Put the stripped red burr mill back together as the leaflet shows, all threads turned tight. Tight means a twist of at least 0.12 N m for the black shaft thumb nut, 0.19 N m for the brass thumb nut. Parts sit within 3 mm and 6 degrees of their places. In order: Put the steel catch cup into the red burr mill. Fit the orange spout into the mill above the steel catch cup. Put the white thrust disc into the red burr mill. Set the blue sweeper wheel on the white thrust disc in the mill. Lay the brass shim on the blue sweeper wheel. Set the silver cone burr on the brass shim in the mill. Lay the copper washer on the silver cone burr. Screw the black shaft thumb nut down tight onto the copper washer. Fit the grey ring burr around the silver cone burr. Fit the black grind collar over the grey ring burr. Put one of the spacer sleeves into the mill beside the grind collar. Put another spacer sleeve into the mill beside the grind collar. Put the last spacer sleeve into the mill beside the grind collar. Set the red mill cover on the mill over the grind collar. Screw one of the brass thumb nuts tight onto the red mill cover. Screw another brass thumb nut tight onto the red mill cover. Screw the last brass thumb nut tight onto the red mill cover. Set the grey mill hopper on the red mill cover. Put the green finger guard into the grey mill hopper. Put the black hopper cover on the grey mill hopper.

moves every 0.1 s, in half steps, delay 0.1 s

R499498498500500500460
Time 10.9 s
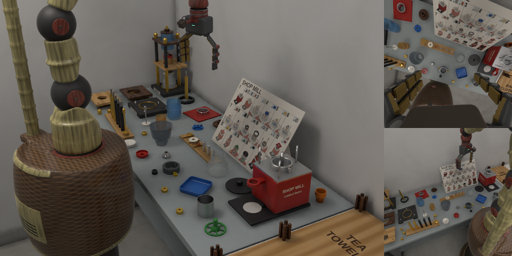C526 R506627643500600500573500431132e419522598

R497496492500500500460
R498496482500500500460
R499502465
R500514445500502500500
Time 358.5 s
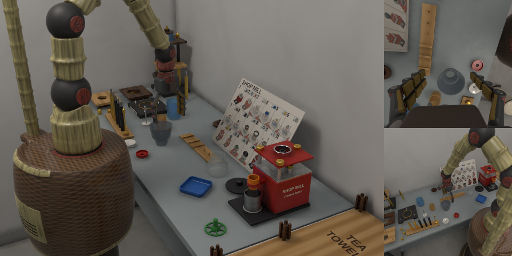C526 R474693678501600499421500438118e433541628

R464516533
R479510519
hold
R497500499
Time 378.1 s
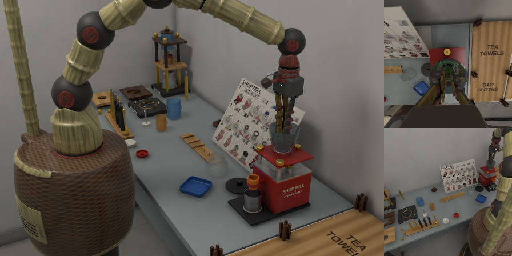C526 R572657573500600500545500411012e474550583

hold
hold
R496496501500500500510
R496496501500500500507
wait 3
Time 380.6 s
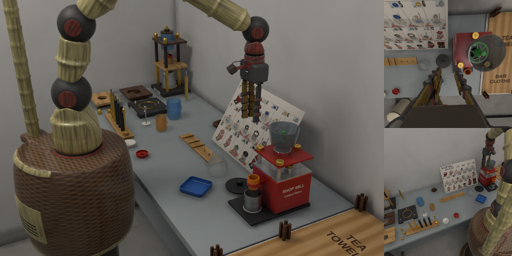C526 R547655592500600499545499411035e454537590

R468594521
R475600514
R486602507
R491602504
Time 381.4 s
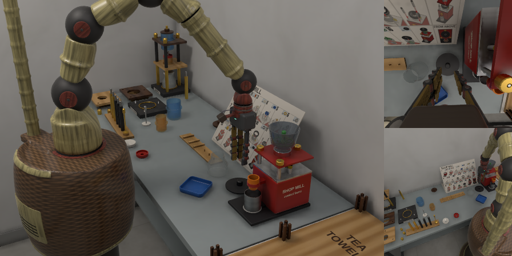C526 R541698596499600500545500411035e469551593

R498548501501502497500
R496528501
R497508499
R497500499
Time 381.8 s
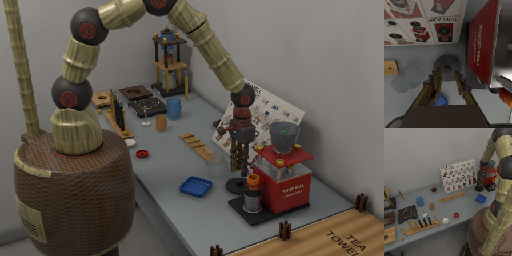C526 R541708596500600500544500410035e474557593

hold
hold
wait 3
R498514501
R498534501
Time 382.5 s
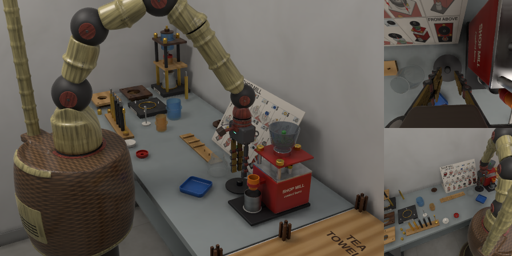C526 R541708596500600500544500410035e475557593

R497546502
R498540501
R497526499
R496512501500500500480
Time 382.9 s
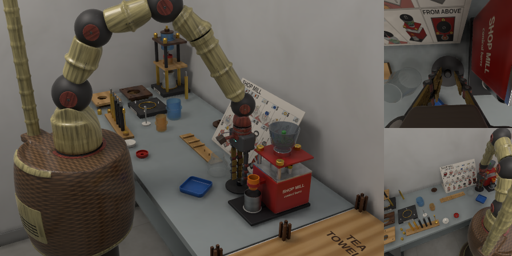C526 R541717597500600500544500410035e479563594

R496502501
R497500499
hold
hold
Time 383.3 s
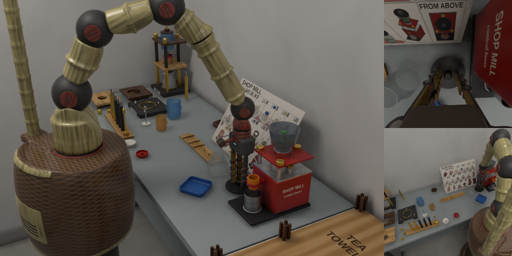C526 R541719597500600500544500410035e480564594

hold
hold
hold
hold
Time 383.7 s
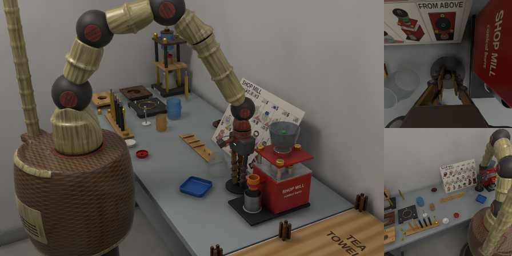C526 R541719597500600500544500410021e480565594

R498482501500500500492
R498464501
R497444499
R494432499
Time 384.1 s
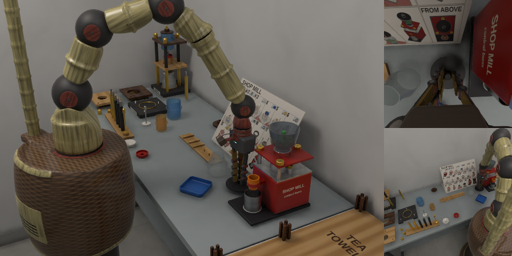C526 R541717597500600500544500410020e479562594

R497424499
R498420501
R498414501
R500406500
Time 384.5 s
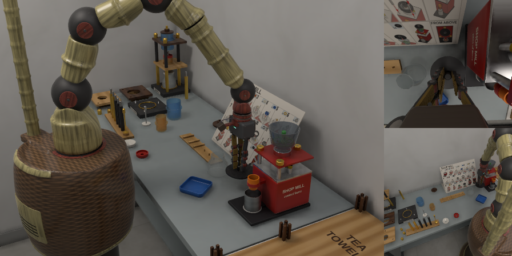C526 R541704597500600500544500410020e471554593

R500396500
R500390500
R506386501
R513386501
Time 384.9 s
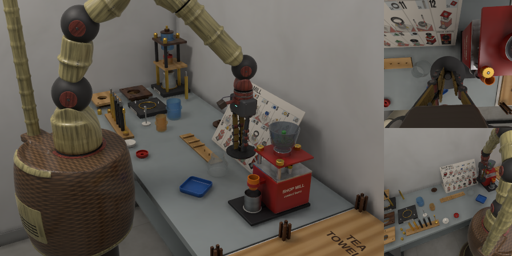C526 R541681597500600500544500410020e461544593

R525388502
R537394502
R547398498
R553400494
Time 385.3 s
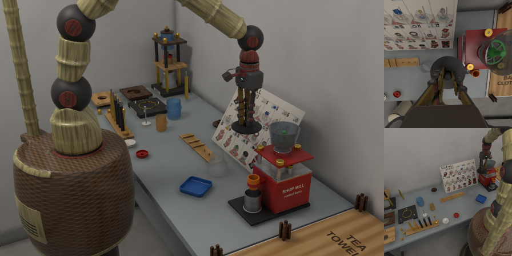C526 R547658597500600500544500410020e455538592

R558404486
R558410476
R558422460
R556434447
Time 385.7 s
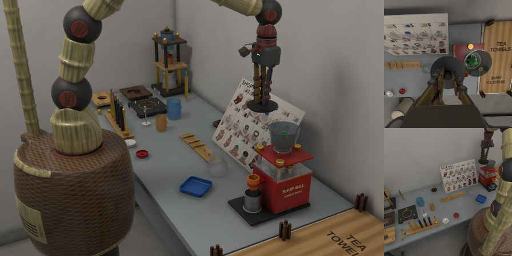C526 R559638594499600500544500410020e459538591

R547458433499498498500
R537484428
R522520435
R512548449
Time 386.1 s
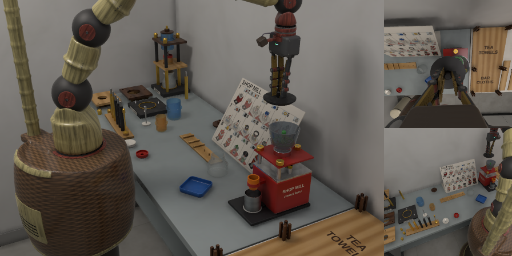C526 R570629581499600500545500411020e467542587

R504566466
R500566481
R497550492
R496530498
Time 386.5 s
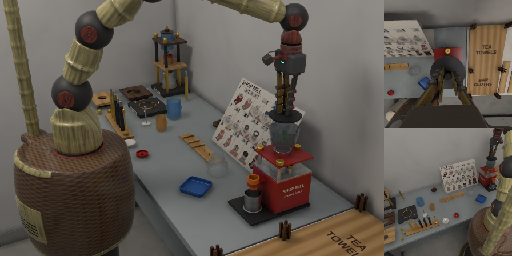C526 R572640574499600500545500411020e471546583

hold
R494500499
hold
hold
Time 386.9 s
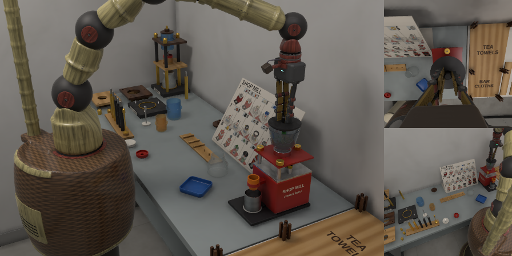C526 R572646573500600499545500411020e472547583

hold
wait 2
R497496502
R498498501
R498502501
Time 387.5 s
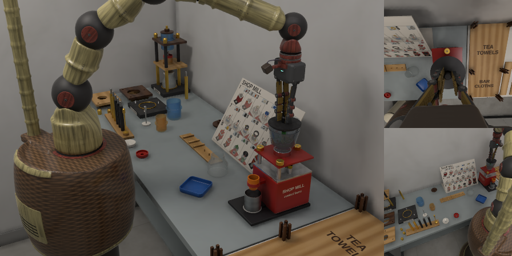C526 R572646573500600499545500411020e472547583

R497504499
R497506499
R497506499
R496508501
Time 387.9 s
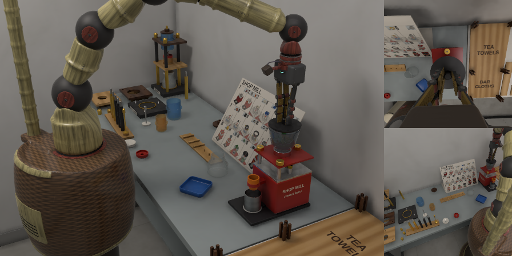C526 R572648573500600499545500411020e472547583

R496508501
R496504501
hold
hold
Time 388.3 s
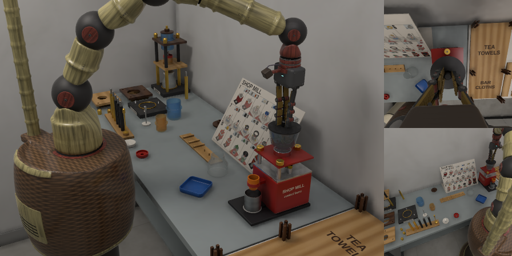C526 R572650573500600499545500411020e473548583

R497498499502500499510
R497498499500500500508
hold
hold
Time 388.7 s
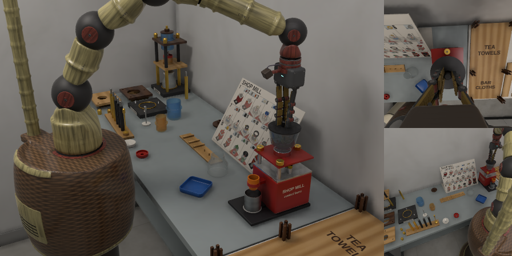C526 R572650573500600500545500411020e473548583

hold
hold
hold
hold
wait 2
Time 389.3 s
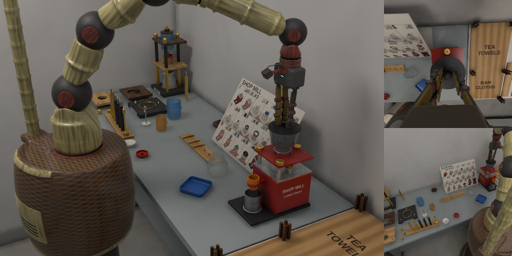C526 R572650573500600500545500411028e473548583

R496480501
R494464499502500499540
R491446497502500499540
R480442491500500500540
R465448482500500500540
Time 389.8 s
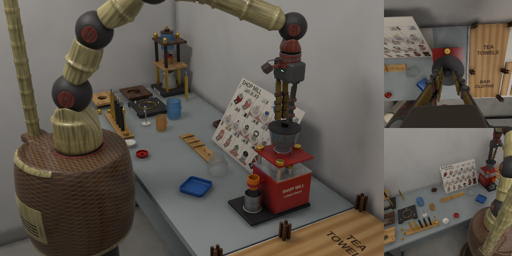C526 R572645573500600500545500411028e471546583

R448464475500500500540
R430478467500500500540
R421488463500500500540
R425494465500500500540
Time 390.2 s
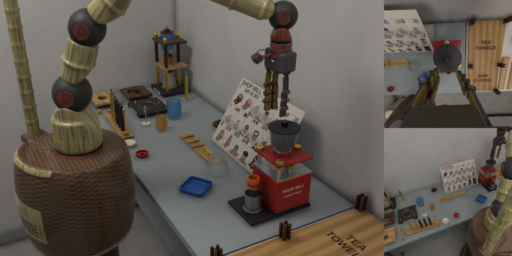C526 R562637568500600500545500411053e461539582

R437494469498500501540
R455496479499500503540
R472498487499500503540
R487498494500500500540
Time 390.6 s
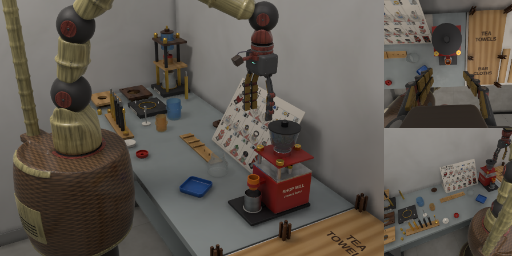C526 R549636562501600500545500411089e451534580

R494496499500500500535
hold
R497496499
hold
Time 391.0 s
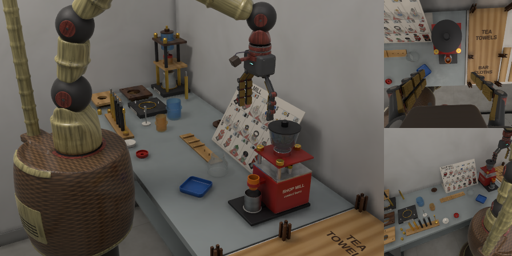C526 R548636561500600500545500411119e450534580

hold
hold
hold
hold
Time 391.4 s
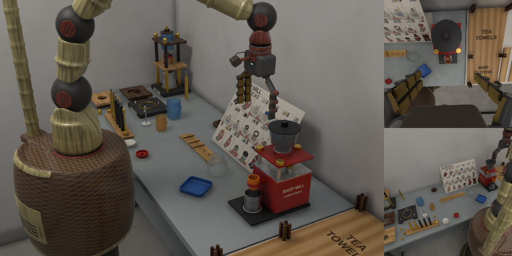C526 R548636561500600500545500411132e450534580

hold
hold
hold
hold
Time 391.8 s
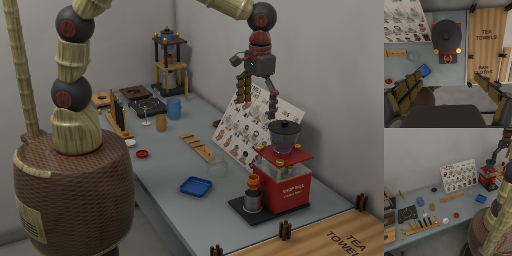C526 R548636561500600500545500411132e450534580

hold
hold
hold
hold
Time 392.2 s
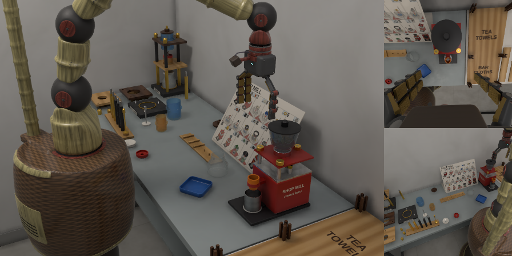C526 R548636561500600500545500411132e450534580

done
